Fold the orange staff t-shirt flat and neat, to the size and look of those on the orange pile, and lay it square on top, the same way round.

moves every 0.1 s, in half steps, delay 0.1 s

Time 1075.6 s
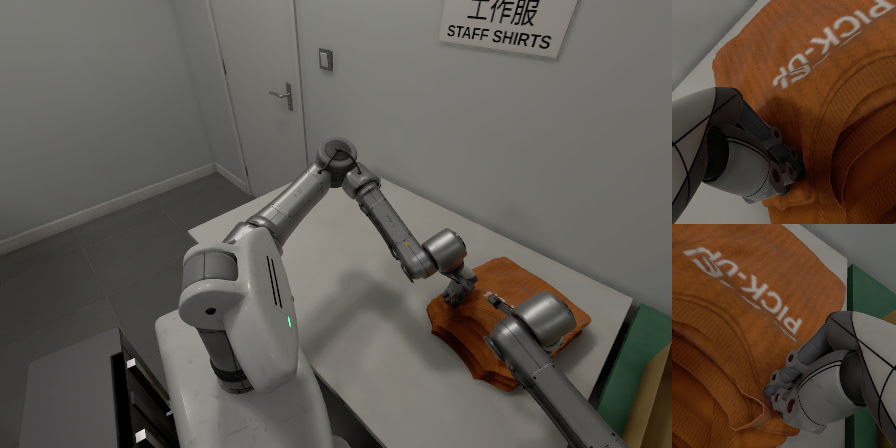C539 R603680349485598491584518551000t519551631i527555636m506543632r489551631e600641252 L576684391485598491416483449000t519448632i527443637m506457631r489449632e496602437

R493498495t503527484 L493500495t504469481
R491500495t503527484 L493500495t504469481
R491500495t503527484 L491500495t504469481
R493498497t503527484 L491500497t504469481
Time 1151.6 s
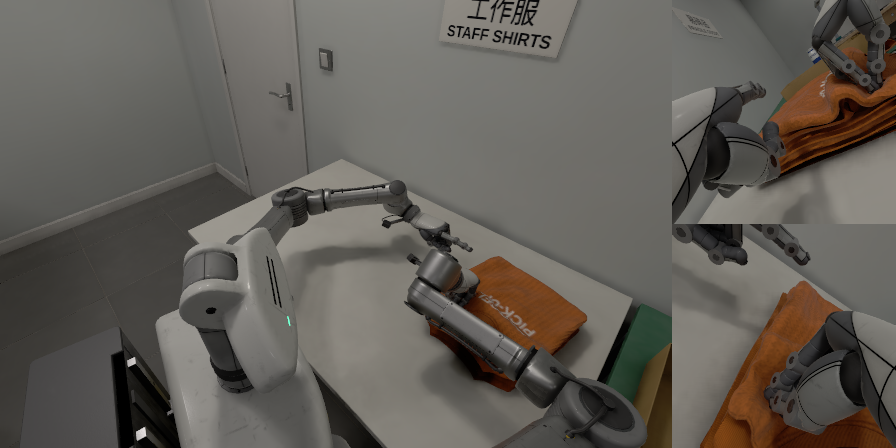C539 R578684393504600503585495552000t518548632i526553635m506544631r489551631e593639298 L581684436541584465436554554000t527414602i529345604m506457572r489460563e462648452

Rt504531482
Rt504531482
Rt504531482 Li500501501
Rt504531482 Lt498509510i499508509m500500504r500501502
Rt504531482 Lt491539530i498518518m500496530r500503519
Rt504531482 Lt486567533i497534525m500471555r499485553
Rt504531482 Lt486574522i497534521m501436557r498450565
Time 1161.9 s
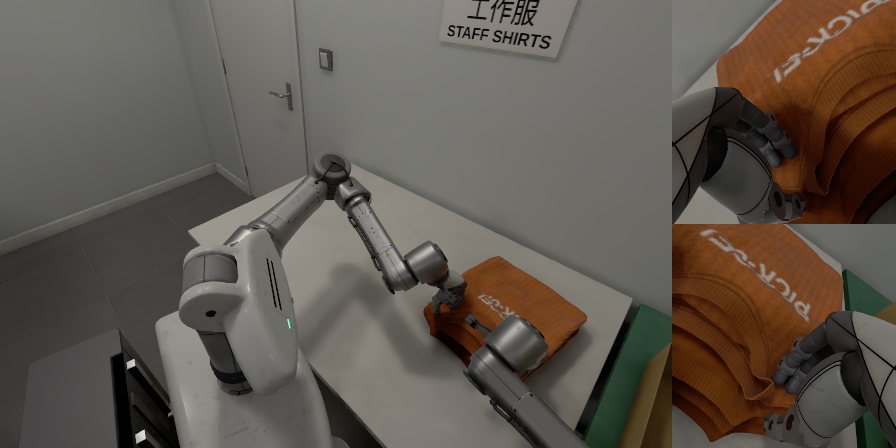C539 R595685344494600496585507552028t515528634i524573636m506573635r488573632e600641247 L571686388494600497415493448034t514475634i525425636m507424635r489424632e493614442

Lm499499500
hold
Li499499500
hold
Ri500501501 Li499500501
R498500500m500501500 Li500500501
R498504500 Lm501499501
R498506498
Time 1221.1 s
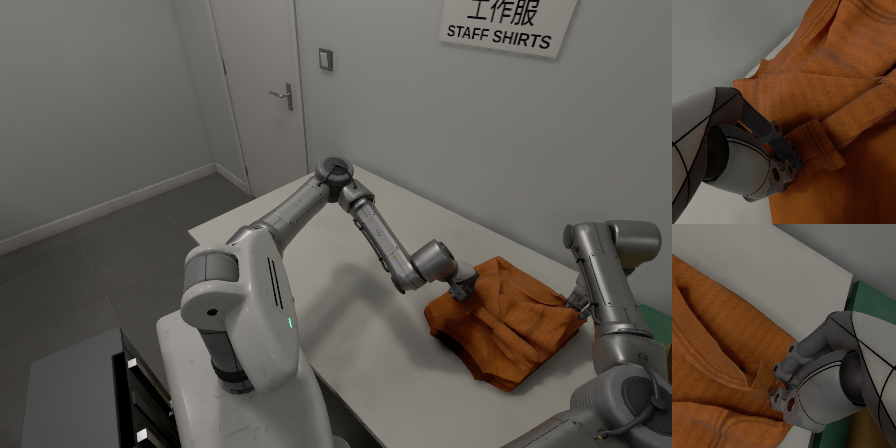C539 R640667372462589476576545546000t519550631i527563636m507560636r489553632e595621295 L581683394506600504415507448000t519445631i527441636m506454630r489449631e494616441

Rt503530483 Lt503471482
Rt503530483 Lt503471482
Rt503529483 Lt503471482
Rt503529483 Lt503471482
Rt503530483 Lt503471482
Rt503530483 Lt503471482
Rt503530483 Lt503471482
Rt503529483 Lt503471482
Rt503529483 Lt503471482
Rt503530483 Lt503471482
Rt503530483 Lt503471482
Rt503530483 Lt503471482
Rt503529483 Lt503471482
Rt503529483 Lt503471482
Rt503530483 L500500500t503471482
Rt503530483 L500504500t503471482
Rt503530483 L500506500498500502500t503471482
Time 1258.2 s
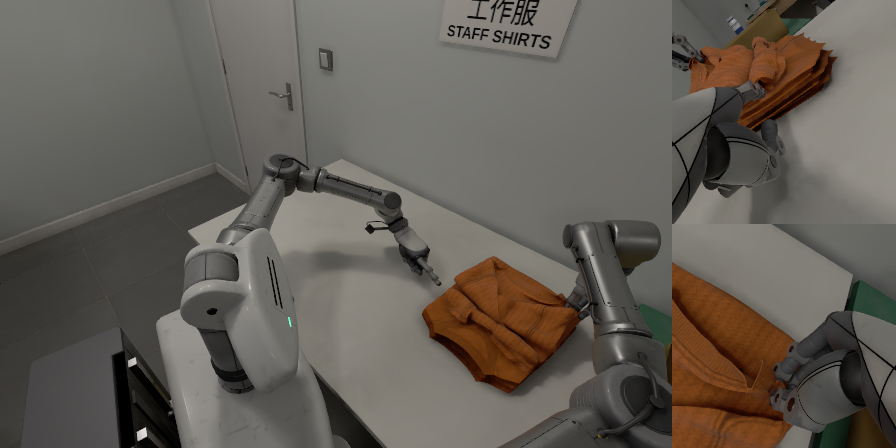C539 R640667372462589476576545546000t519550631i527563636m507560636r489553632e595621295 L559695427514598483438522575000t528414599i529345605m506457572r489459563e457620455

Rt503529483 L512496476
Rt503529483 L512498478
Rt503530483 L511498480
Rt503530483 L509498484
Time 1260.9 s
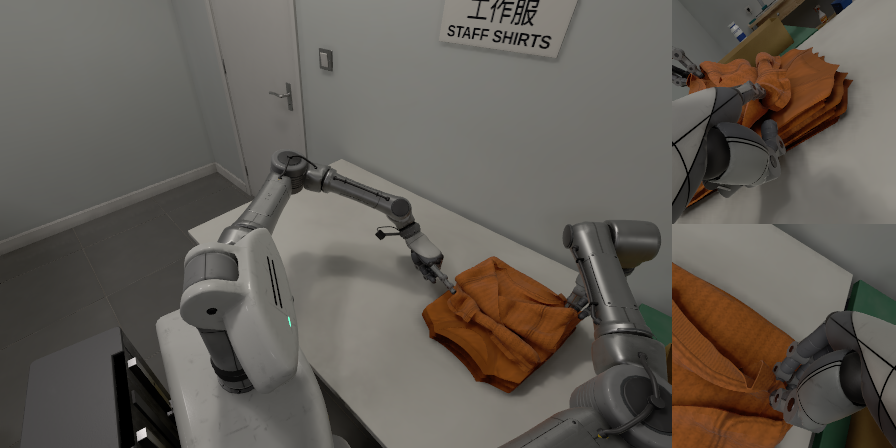C539 R640667372462589476576545546000t519550631i527563636m507560636r489553632e595621295 L565691415515597482438523575000t528414599i529345605m506457572r489459563e463617454

Rt503530483
Rt503530483
Rt503529483
Rt503529483
Rt503529483
Rt503530483
Rt503530483
Rt503530483
Rt503529483
Rt503529483
Rt503529483
Rt503530483
Rt503530483
Rt503529483
Rt503529483
Rt503529483
Rt503530483
Rt503530483
Rt503529483
Rt503529483
Rt503529483
Rt503530483
Rt503530483
Rt503529483
Rt503529483
Rt503529483
Rt503530483
Rt503530483
Rt503529483
Rt503529483
Rt503529483
Rt503530483
Rt503530483
Rt503529483
Rt503529483
Rt503529483
Rt503530483
Rt503530483
Rt503529483
Rt503529483
Rt503529483
Rt503530483
Rt503530483
Rt503529483 L497498496
Rt503529483 L495498495
Rt503529483 L493498493
Rt503530483 L492498491
Rt503530483 L490500491
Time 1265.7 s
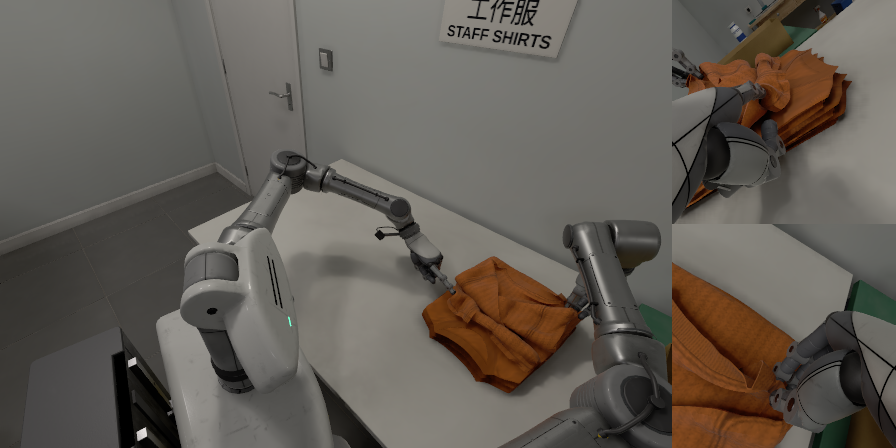C539 R640667372462589476576545546000t519550631i527563636m507560636r489553632e595621295 L564691415515597482438523575000t528414599i529345605m506457572r489459563e462617454

Rt503529483 L490500490500500498500
Rt503529483 L490500491
Rt503529483 L490500491
Rt503530483 L490500491
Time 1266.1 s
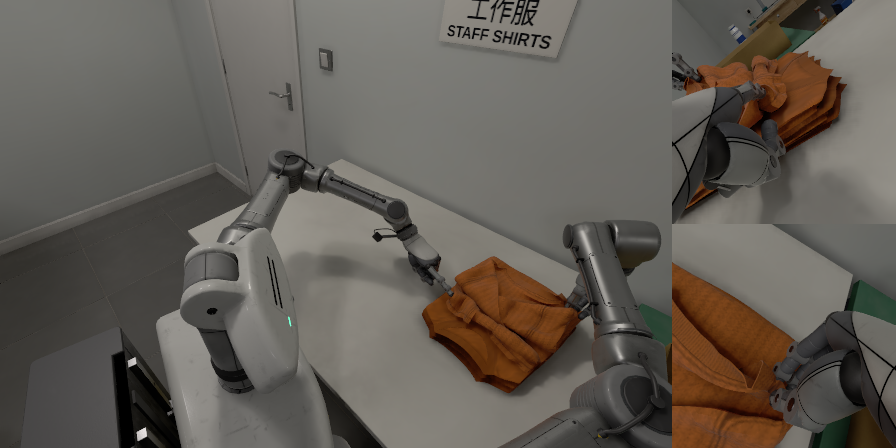C539 R640667372462589476576545546000t519550631i527563636m507560636r489553632e595621295 L563691413516597482438524575000t528414599i529345605m506457572r489459563e461617454

Rt503530483 L490500491
Rt503530483 L492500491
Rt503529483 L492500491
Rt503529483 L493498493
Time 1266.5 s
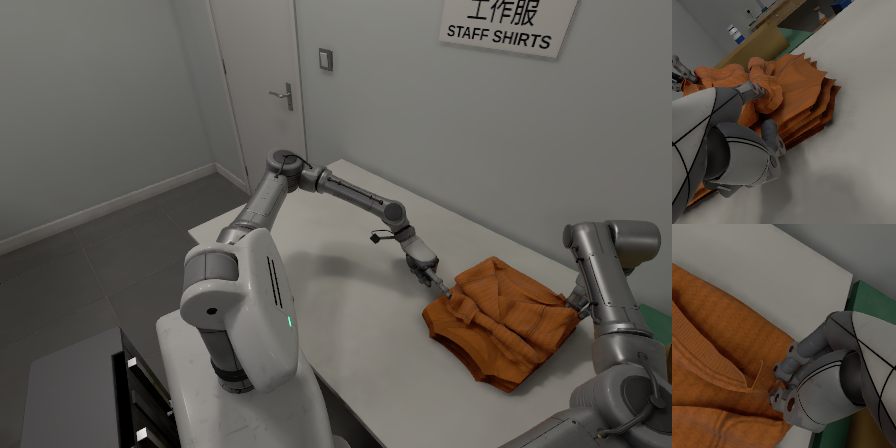C539 R640667372462589476576545546000t519550631i527563636m507560636r489553632e595621295 L561692412516597482438524575000t528414599i529345605m506457572r489459563e459617454

Rt503529483 L495498495
Rt503530483
Rt503530483
Rt503530483
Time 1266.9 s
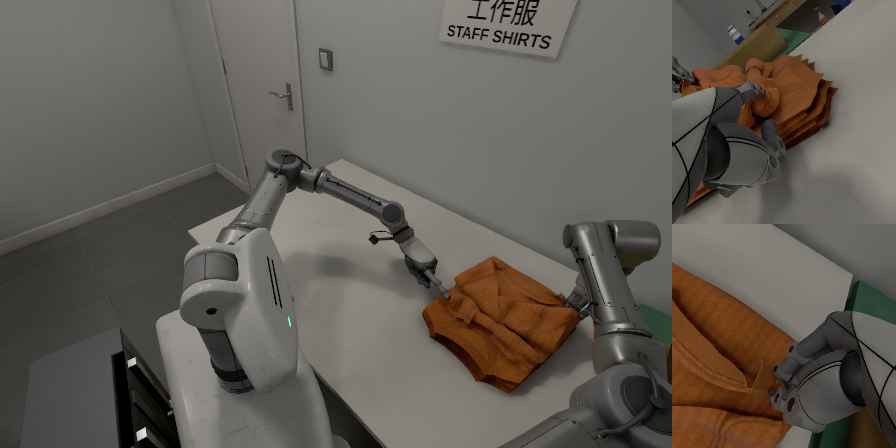C539 R640667372462589476576545546000t519550631i527563636m507560636r489553632e595621295 L560692411516597481438524575000t528414599i529345605m506457572r489459563e459616454

Rt503529483
Rt503529483
Rt503529483
Rt503530483
Rt503530483
Rt503530483
Rt503529483
Rt503529483
Rt503529483
Rt503530483
Rt503530483
Rt503530483
Rt503529483
Rt503529483
Rt503529483
Rt503530483
Rt503530483
Rt503530483
Rt503529483
Rt503529483
Rt503529483
Rt503530483
Rt503530483
Rt503530483
Rt503529483
Rt503529483
Rt503529483
Rt503530483
Rt503530483
Rt503529483
Rt503529483
Rt503529483
Rt503530483
Rt503530483
Rt503529483
Rt503529483
Rt503529483
Rt503530483
Rt503530483
Rt503529483
Rt503529483
Rt503529483
Rt503530483
Rt503530483
Rt503529483 L497498494
Rt503529483 L497498492
Rt503529483 L496500490
Rt503530483 L496500489
Rt503530483 L496500487498500500500
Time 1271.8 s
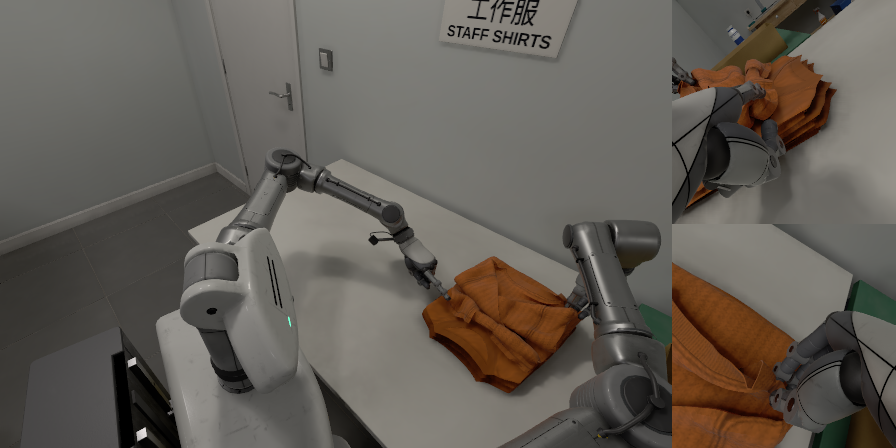C539 R640667372462589476576545546000t519550631i527563636m507560636r489553632e595621295 L560692411516597482438524575000t528414599i529345605m506457572r489459563e459616454

Rt503529483 L494500487
Rt503529483 L494502487e508498499
Rt503529483 L492502489
Rt503530483
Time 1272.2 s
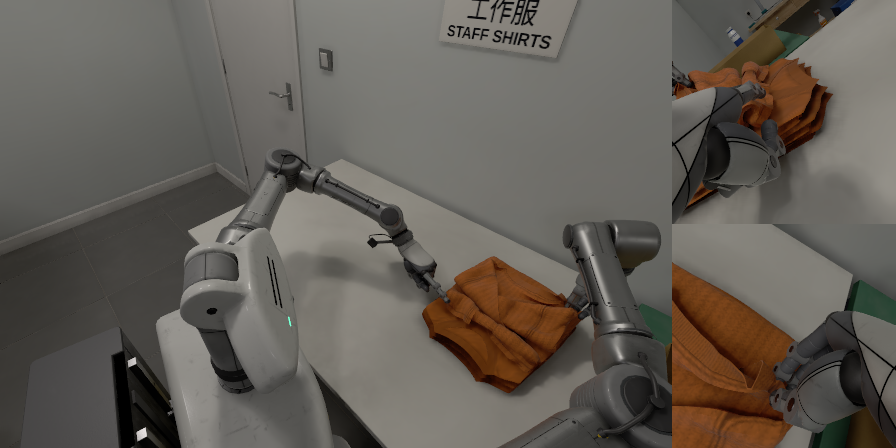C539 R640667372462589476576545546000t519550631i527563636m507560636r489553632e595621295 L559692408516597481438525575000t528414599i529345605m506457572r489459563e459616454

Rt503530483
Rt503529483
Rt503529483
Rt503529483
Rt503529483i494475489
Rt501518491i495483493m499493496r500505500 L498492498
R500500498t498495500i498499498m499505499r500516501 L496484501
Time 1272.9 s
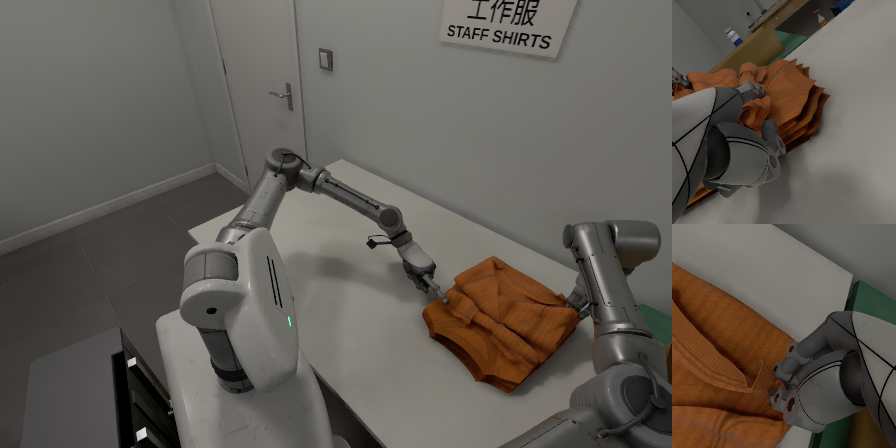C539 R640667372462589476576545546000t519550631i527563636m507560636r489553632e595621295 L558693408516597481438525575000t528414599i529345605m506457572r489459563e459615454

R500502498t496478502i499510499m499513499r500519500 L496476503
Rt496475503i499512499m500515499r500513500 L496472503
R499500496t496478502i500513500r500509499 L494470503
R499500496t499492501i500505500m500504500 L494468503
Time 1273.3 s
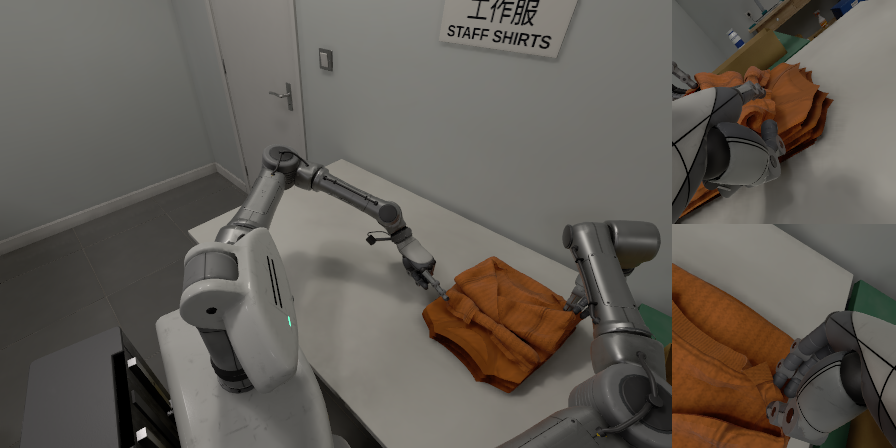C539 R640668373462589476576545546021t516534633i525570635m506571635r489571632e595622295 L558689409516597481438525575000t528414599i529345605m506457572r489459563e457614454

R500502498 L495466505
Rt500502500 L495466505
R500502498i500499500 L495466505
L495468505e498488498
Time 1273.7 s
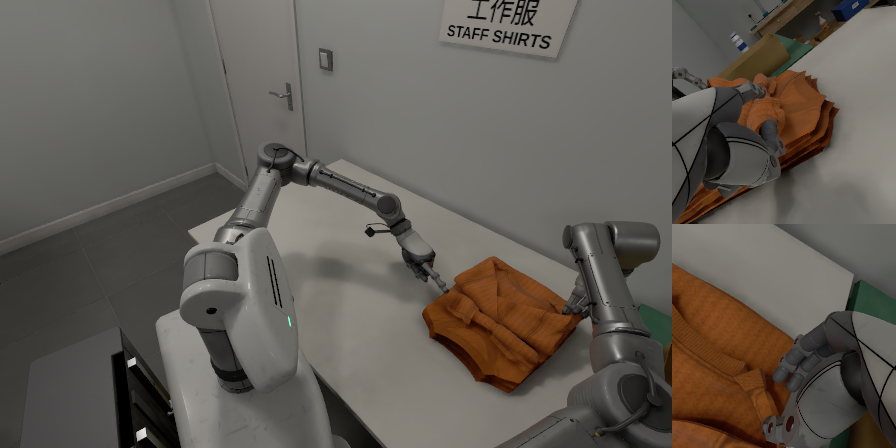C539 R640668373461589476576545546033t514526634i525576635m506575635r489575631e595622296 L557682410516597481438525575000t528414599i529345605m506457572r489459563e454611454

L497468505e500486498
R499500496 L496472503
R500502498 L496476503
L496480501
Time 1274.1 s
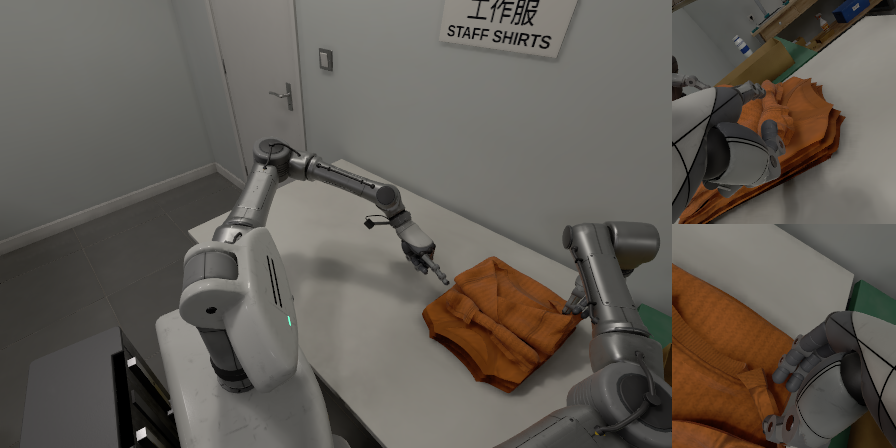C539 R640669373462589476576545546032t515527634i525575635m506575635r489576631e595622296 L556676411516597481438525575000t528414599i529345605m506457572r489459563e452608454

L498486500
hold
hold
hold
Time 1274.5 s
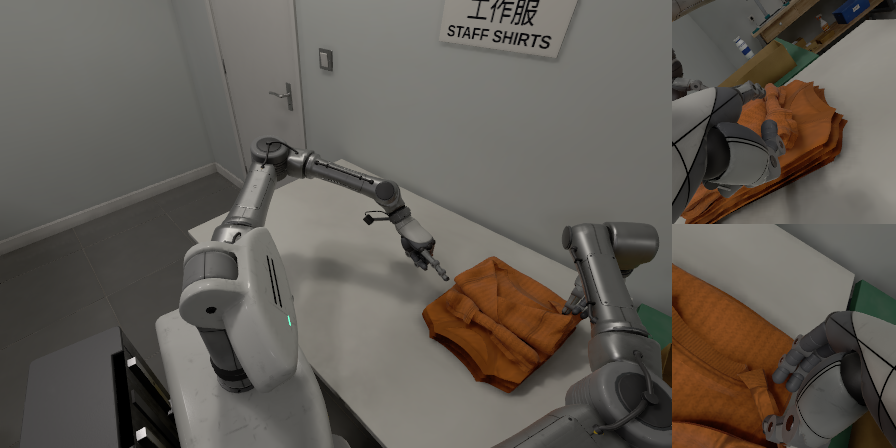C539 R640669373462589476576545546032t515527634i525575635m506575635r489576631e595622296 L556674412516597481438525575000t528414599i529345605m506457572r489459563e451607454

hold
hold
R499500494
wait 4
Lt498506508i500505506m500501503r500500501
Lt493527526i499515515m500499524r500503515
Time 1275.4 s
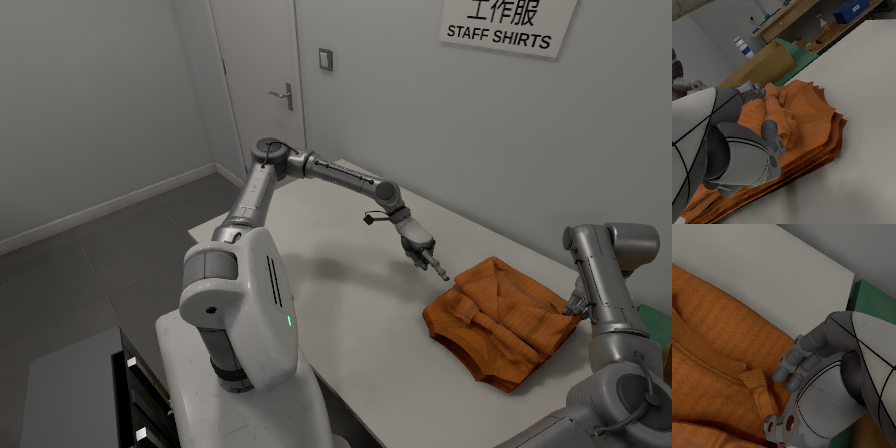C539 R641669373462589476576545546032t515527634i525575635m506575635r489576631e595622296 L556674412516597481438525575000t528414599i529345605m506457572r489459563e451607454

Lt487559536i497532525m500472553r499490548
Lt484581527i497534523m501438559r498451565
Lt488570510i498523514r499433552
Lt493544498i499514507m501461511r500438521
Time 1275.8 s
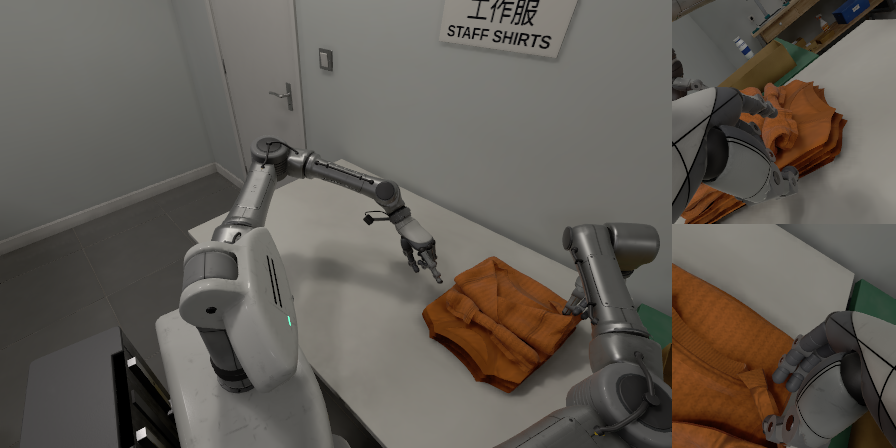C539 R641669373462589476576545546032t515527634i525575635m506575635r489576631e595622296 L556674412516597481438525575045t516465635i526373628m506434624r488452611e452607454

Lt497520496m500480500r500468501
Lr501486498
hold
hold
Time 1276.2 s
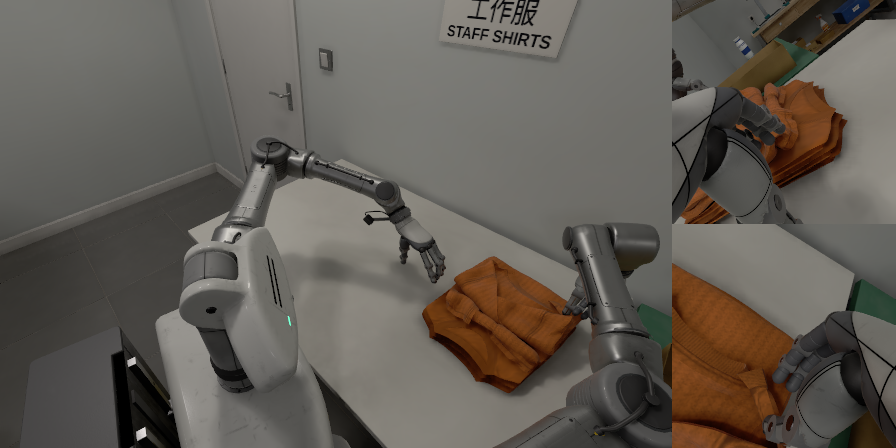C539 R641669373462589476576545546032t515527634i525575635m506575635r489576631e595622296 L556674412516597481438525575104t509510633i525387635m506389635r488389632e452607454

hold
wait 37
R502492500t500498500i500502500m500502500r500502500 L499494494500494502500t501496501i500504501m500501500r500501500
R504486501t500497500i500503500r500503500 L501490494502490502500t501493501i500508501m500505500r500505500
R504482501 L503486491503486504500t502490501i500510501m500508500r500508500
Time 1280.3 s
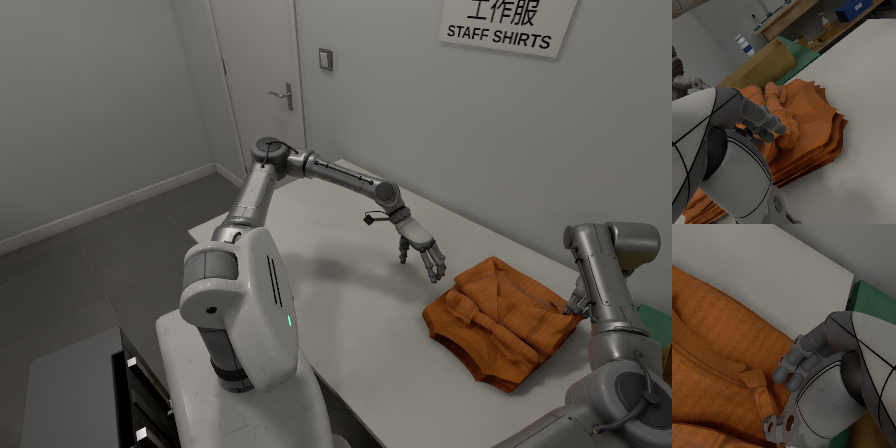C539 R641668373461589476576545546034t515526634i525576635m506576635r489576631e595622297 L556674412515597481436524573103t509508633i525390635m506388635r489388632e451607454

R504480501r500501500 L503486491503484504500t502490500i500510500m500510500r500510500
R504478501 L502484489503484504500t502490500i500510500m500511500r500510500
R504478501 L503484491503482504500t502490500i500510500m500511500r500511500
R504478499 L504484489503480504500t502490500i500510500m500511500r500511500e508460488
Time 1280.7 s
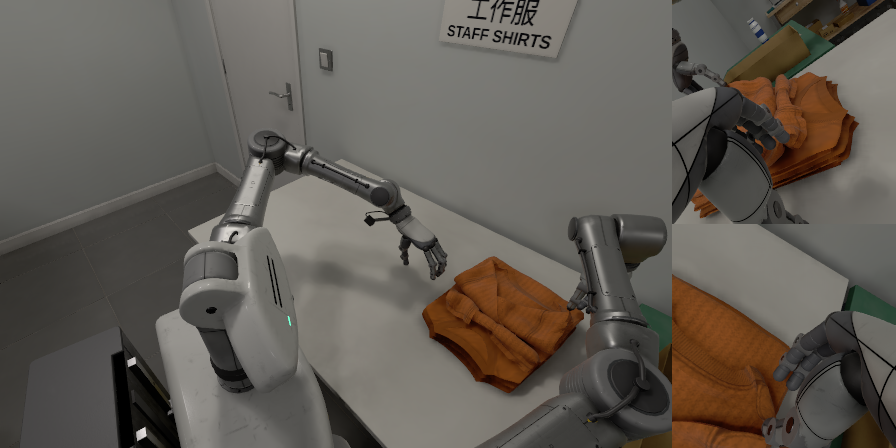C539 R642665374461589476576545547037t514524634i525578635m506577635r488578631e593620300 L556671411514598484428521566078t511496634i525403636m506400635r489400632e451602453

R502476498 L504484489505478505500t502489500i500510500m500511500r500511500e512456486
R499474496 L506482487505478505500t502490500i500510500m500511500r500511500e513452484
R497474496 L506482487505476505500t502490500i500511500m500511500r500511500
R495474495502500498500 L506482487505476505500t501492500i500505500m500510500r500506500
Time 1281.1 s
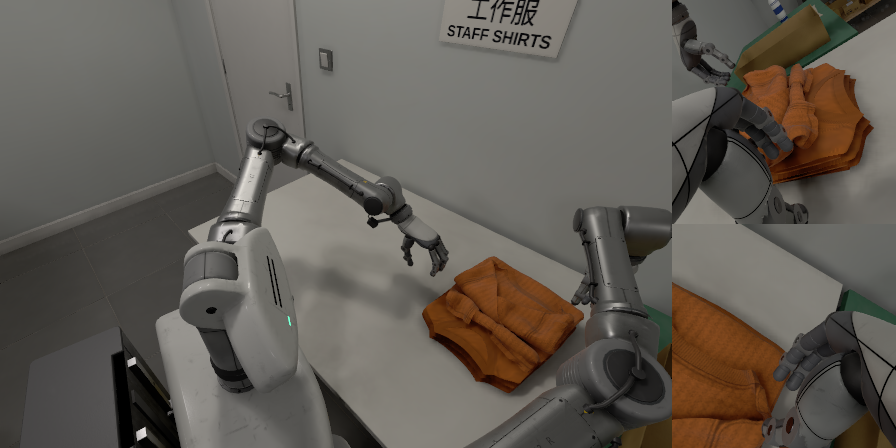C539 R643660374461589476576545546037t514524634i525578635m506577635r488578631e592617302 L558668409513599489418517555052t513483634i525416636m506414635r489414632e451593450

R490472491503500495500 L506482485503474506500t500498500i500505500m500505500r500505500
R483468483505500493500 L507482485503474506500t500498500m500503500r500504500
R471464474505500493500 L507484483505474505500t500498500i500504500
R460464466505500493500 L509486482505472505500t501487498i499508498m500504499
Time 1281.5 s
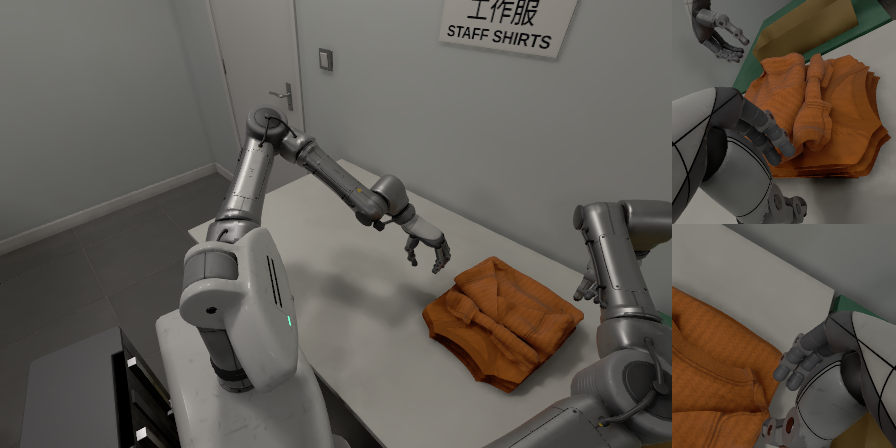C539 R641654373465591478578541547037t514524634i525578635m506577635r488578631e594615297 L559665407510599493409512539040t514478634i525422636m506421635r489421632e453584446

R453464461505500493500 L509488482503470506500t500499500i500500499m500501500
R448468458505500493500e518492428 L509488484503470506500t500501500i500498500
R448474458505500493500 L509488484503472506500
R449482460505500493500 L511490484503472506500e533494490
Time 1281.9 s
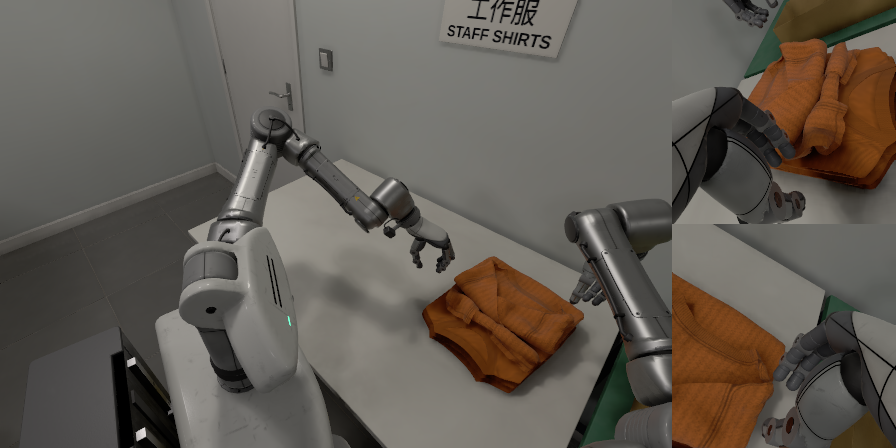C539 R632648365471594481580534549037t514524634i525578635m506577635r488578631e599614281 L561662404506600498402507520035t514475634i525423635m506423635r489422632e456585447

R452488466505500493500 L511494484501472506500
R458496469505500495500 L511494484499472506500
R460500470505500495500 L511492484499474506500
R461504472505500495500 L511492484499474506500
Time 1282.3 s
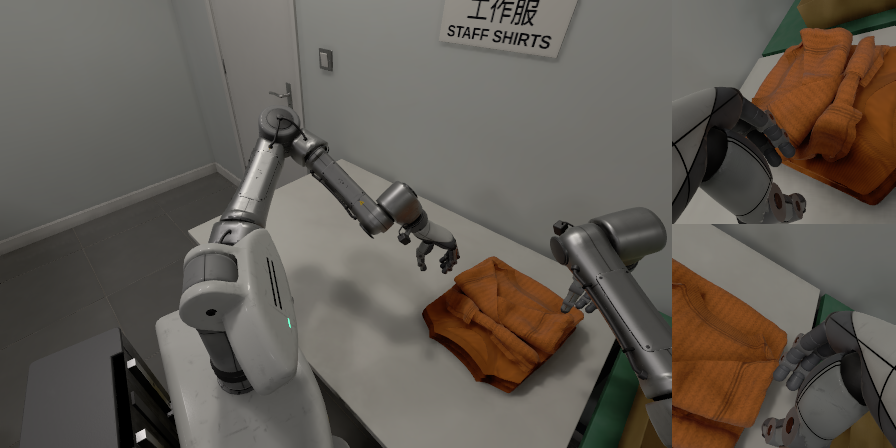C539 R623646359476596485582528550037t514524634i525578635m506577635r488578631e601614269 L563661402502600499400502500037t514476634i525423635m506423635r489422632e462584445

R461506472503500493500e501504461 L511494484499474506500
R461508476503500493500 L511496484499474506500
R464510478503500493500 L511496484501476506500
R466514477503500495500 L511494484501476504500
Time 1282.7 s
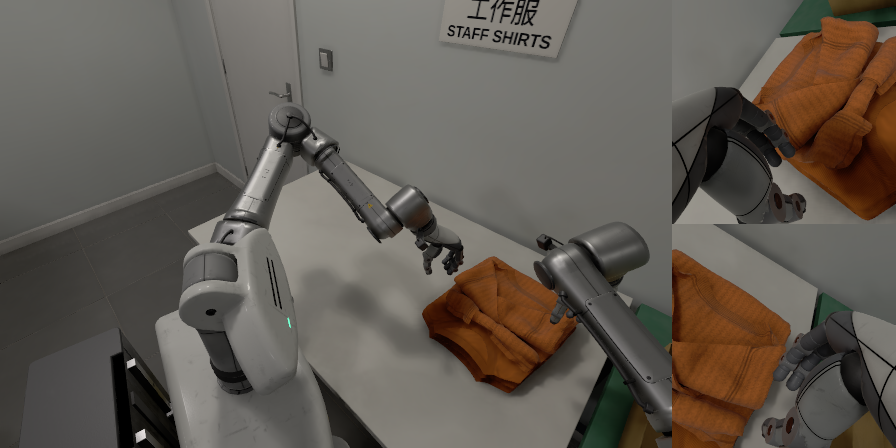C539 R615648354482598488583522551037t514524634i525578635m506577635r488578631e601615260 L566661398498600498402497481037t514476634i525423635m506423635r489422632e469582442

R466516477503500495500 L511494484501476504500
R466518479503500495500 L512496486499478504500
R469520483503500495500 L512496486499480504500e535484478
R473520484503500495500 L510498488499482504500
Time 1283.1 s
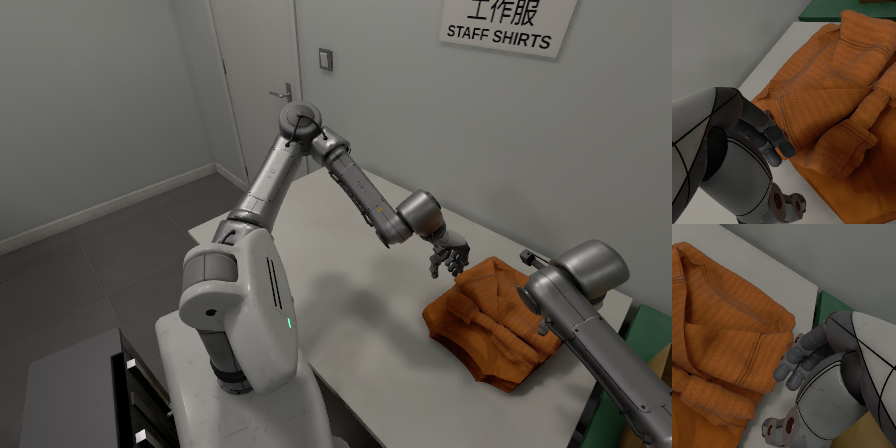C539 R609652350486599491584517551037t514524634i525578635m506577635r488578631e601618254 L569660395495600496406494466037t514476634i525423635m506423635r489422632e476580439

R473520484503500495500 L508496486501482504500
R475522484503500495500 L508498486501482504500
R478522488503500495500 L508498488501484504500
R480522489 L507498491501486504500
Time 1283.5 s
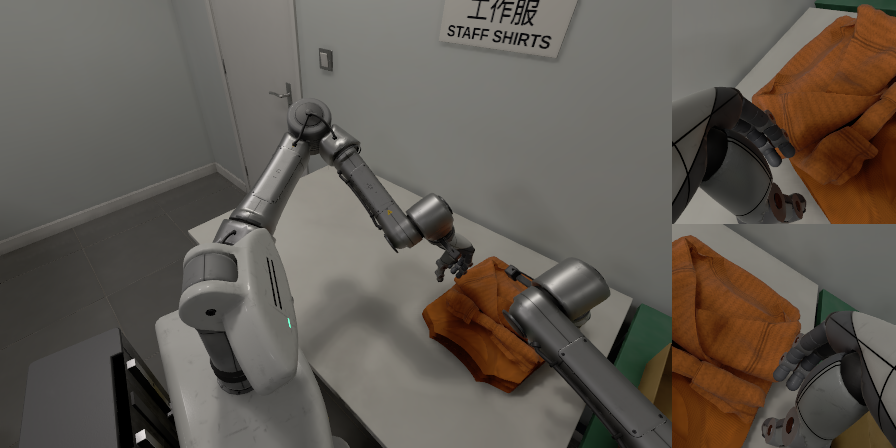C539 R604656347489599494585512552037t514524634i525578635m506577635r488578631e601621250 L571660393492600495412491454037t514476634i525423635m506423635r489422632e482577434

R480518491502500498500 L507498493500488502500
R487510494 L503498493
R493502497
L496498501500500500500
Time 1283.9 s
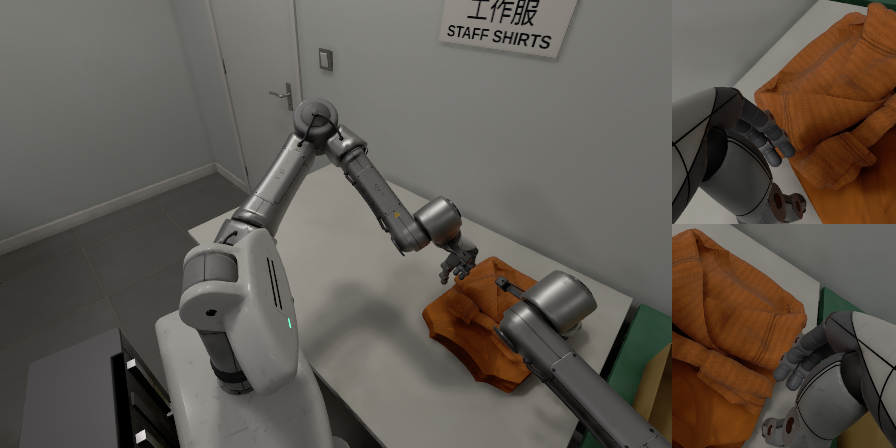C539 R602660345491599495585510552037t514524634i525578635m506577635r488578631e601623248 L572660391491599495415490448037t514476634i525423635m506423635r489422632e486576432

hold
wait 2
R498498500
R498498502 L496500501
hold
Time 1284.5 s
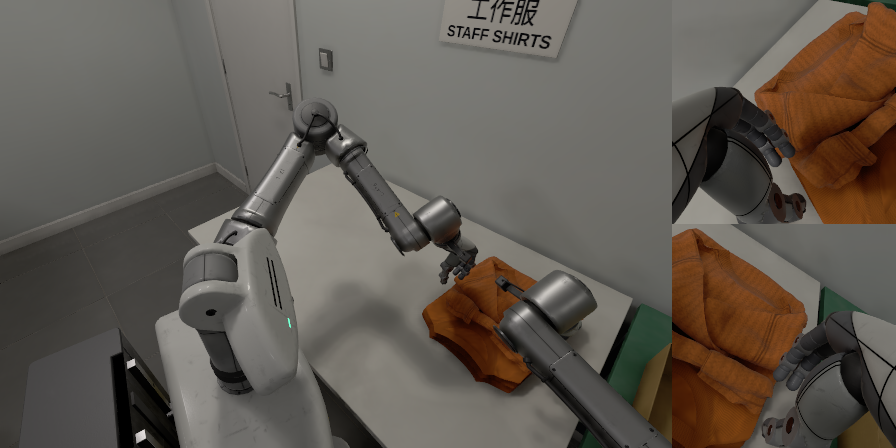C539 R602660345491599495585511552037t514524634i525578635m506577635r488578631e601623248 L572660392491599495415490448037t514476634i525423635m506423635r489422632e486576432

hold
hold
R496504499500500498500t500501500i500499500m500499500r500498500 L495504497t500499500i500502500m500502500r500502500
R493510497i500501500m500501500 L491510495t500497500m500501500
R493514495502500498500t501510498i500495499m500498499r500498500 L489514496502500498500t501487498i499507499m500504499
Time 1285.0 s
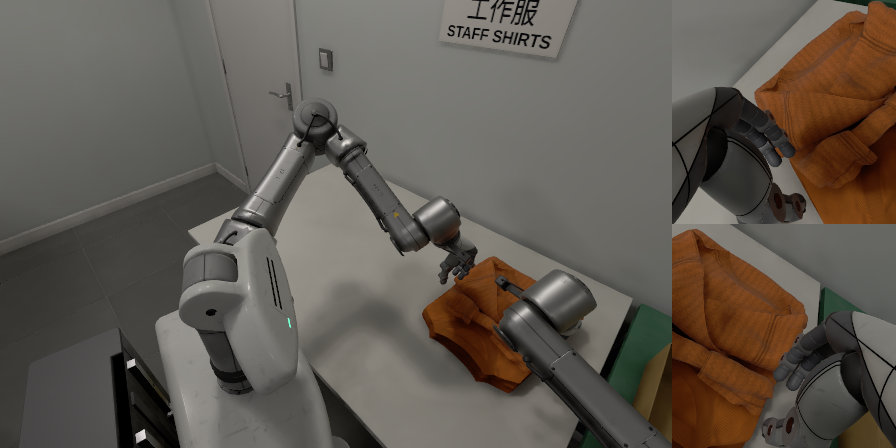C539 R602660346491599495585510552037t514524634i525578635m506577635r488578631e601623248 L572660392491599495415490448036t514476634i525423635m506423635r489422632e486576432

R493516495t500501500i500500501m500500501 L489516496t500499500i500501500m500501500
R493516495502500498500t500502500i500499500m500500501 L489518494502500498500
R491518495501500496500t501512498i499494499m500496500 L488518492502500498500
R491518495t500498501i500499500m500499500 L488518492501500496500
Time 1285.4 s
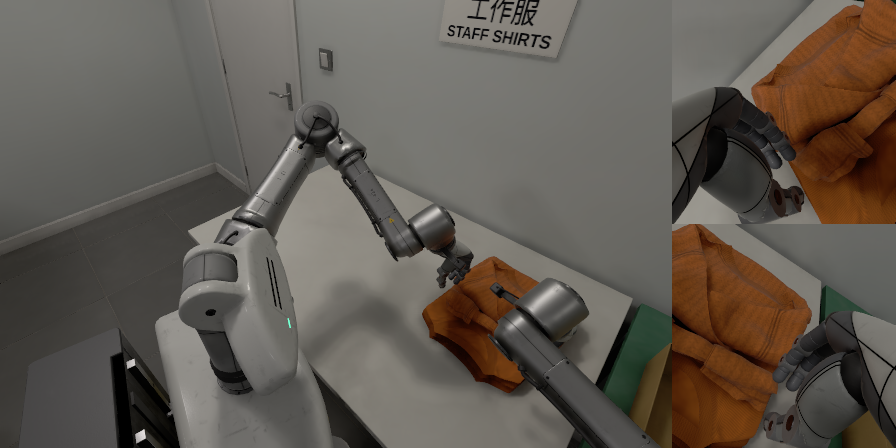C539 R601663345492600495585509552033t515528634i525576635m506577635r489576631e601626247 L570664391492600496415491448029t515471634i525426635m506425635r489424632e486578433

R491518495502500498500t500505499i500496499m500497499 L486520492
R491520495504498497500t499492501i501503501m500501500 L487522494502500498500
R493520495503500495500 L489522494502500498500e509514503
R493520495501500496500 L489522494501500496500e509514503
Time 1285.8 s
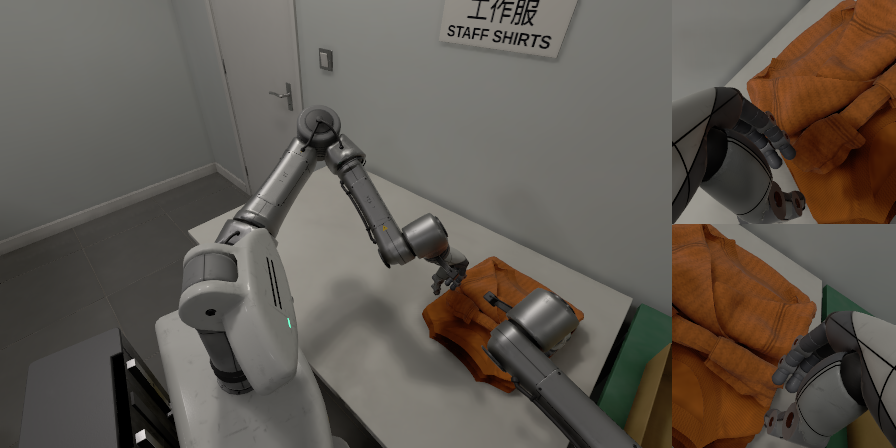C539 R599668344495600497585506552025t516532633i525573635m506574635r489576631e601629246 L568668389494600497415494448032t515474634i525425635m506425635r489424632e487581434

R493520495501500496500 L489520494501500496500
R493520497 L491520495501500496500
R493520497503500495500 L491522495501500496500
R495522497e498512498 L493522497503500495500
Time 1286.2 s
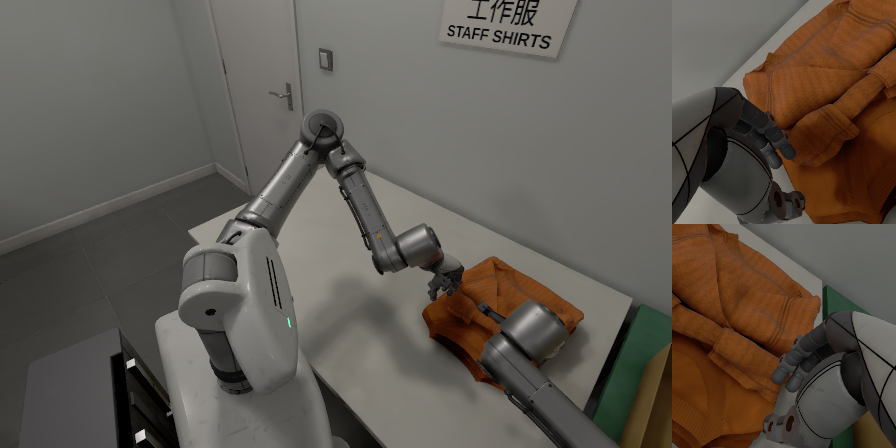C539 R598672343498600498585503552032t515527634i525575635m506575635r489576631e600632245 L566673388497600498415497448032t515474634i525425635m506425635r489424632e488584435

R495520497503500495500 L493520497
R498518498 L496520499502500498500
R496520499501500496500 L496520499501500496500
R498518500 L498520500
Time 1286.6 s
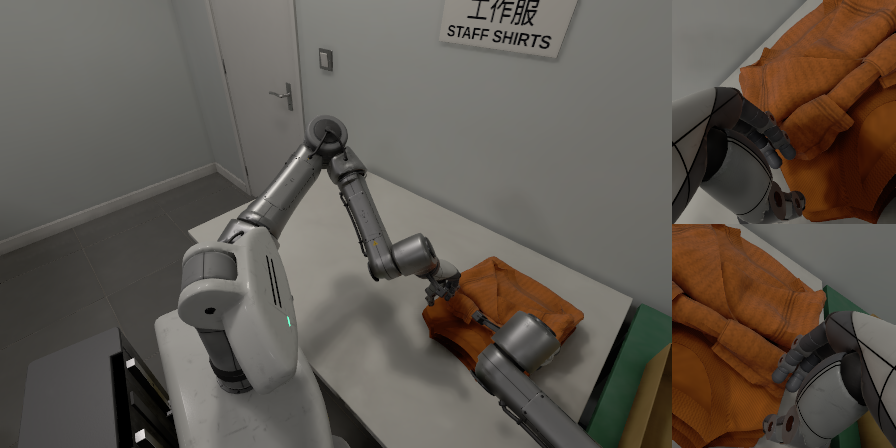C539 R598677343500600500585500552032t515527634i525575635m506575635r489576631e600635243 L565677388499600500415499448032t515474634i525425635m506425635r489424632e490588436

R498518500502500498500 L500520500502500498500
R500516500504500497500 L500516502502500498500
R500514500 L500512502501500496500
R500506502502500498500 L503506504502500498500
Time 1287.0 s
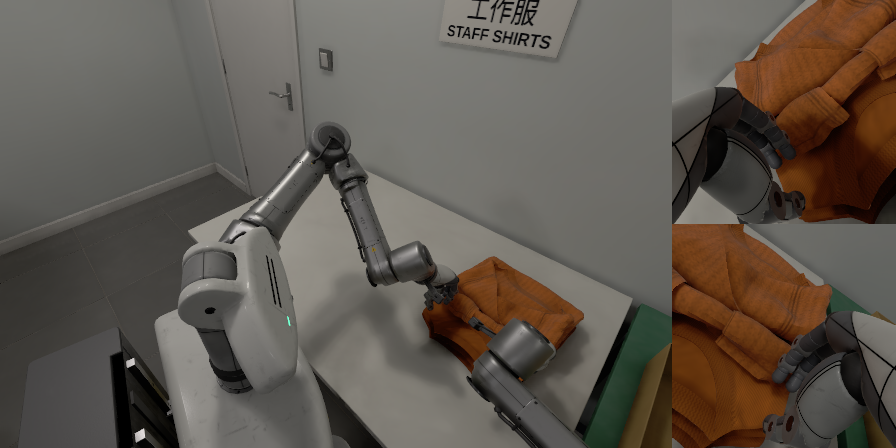C539 R598681343502600501585497552032t515527634i525575635m506575635r489576631e599638243 L566681388502600501415502448032t515474634i525425635m506425635r489424632e492592437

R503502504 L505502505
R507500505 L511500506
R509500507 L514500510
R509498507 L516498511e503500495
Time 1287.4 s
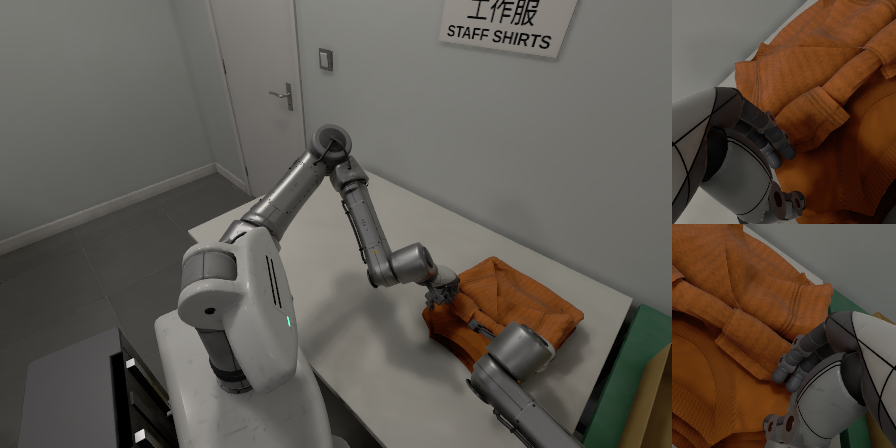C539 R599682344503600502585496552032t515527634i525575635m506575635r489576631e599640243 L567683389502600502415503448032t515474634i525425635m506425635r489424632e492593437

R509498507 L516498511e503498495
R509498507 L515498507e505500495
R507498507 L514498508
R507500505 L512498508
